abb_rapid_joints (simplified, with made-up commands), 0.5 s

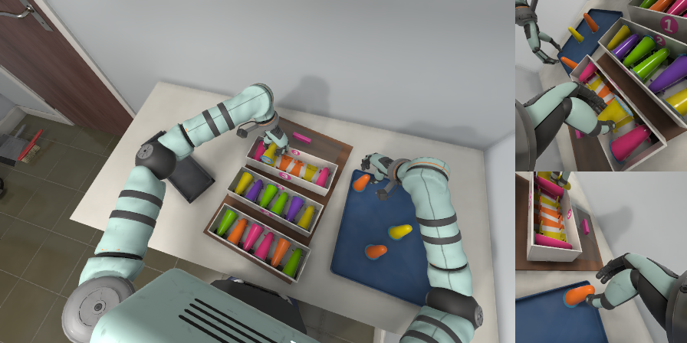R joints 55 48 -16 97 89 -99 33, 605 -226 103, 0 0 -100, 84 54 0, 32, tips 13 17 104, 17 62 105, 3 62 105. L joints 92 37 -61 64 129 -99 -21, 605 74 103, 1 26 -97, 10 96 26, 22, tips 13 -21 104, 18 -56 106, 3 -56 105. Torso joints 159. Base. Camera 237 -29 760, 39 17 -91, 31 -95 -5
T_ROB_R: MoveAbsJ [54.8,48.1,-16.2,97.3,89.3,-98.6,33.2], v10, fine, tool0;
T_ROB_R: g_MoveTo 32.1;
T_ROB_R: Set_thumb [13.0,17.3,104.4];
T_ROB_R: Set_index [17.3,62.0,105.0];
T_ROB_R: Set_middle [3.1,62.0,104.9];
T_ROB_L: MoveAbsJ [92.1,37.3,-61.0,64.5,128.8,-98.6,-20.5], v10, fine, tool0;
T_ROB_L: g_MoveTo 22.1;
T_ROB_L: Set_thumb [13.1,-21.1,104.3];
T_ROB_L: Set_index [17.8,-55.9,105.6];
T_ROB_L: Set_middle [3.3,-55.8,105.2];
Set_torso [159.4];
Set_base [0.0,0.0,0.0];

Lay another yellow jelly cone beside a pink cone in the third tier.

T_ROB_R: MoveAbsJ [51.3,46.3,-16.5,96.8,85.0,-94.5,29.8], v80, fine, tool0;
T_ROB_R: g_MoveTo 25.7;
T_ROB_R: Set_thumb [13.1,21.8,104.4];
T_ROB_R: Set_index [17.3,59.1,105.0];
T_ROB_R: Set_middle [3.1,59.1,104.9];
T_ROB_L: MoveAbsJ [87.8,34.6,-61.4,62.1,124.2,-94.9,-23.4], v150, fine, tool0;
T_ROB_L: g_MoveTo 7.4;
T_ROB_L: Set_thumb [14.4,-33.1,101.3];
T_ROB_L: Set_index [16.9,-47.9,103.2];
T_ROB_L: Set_middle [3.4,-52.1,104.0];
Set_base [0.1,-0.1,0.0];
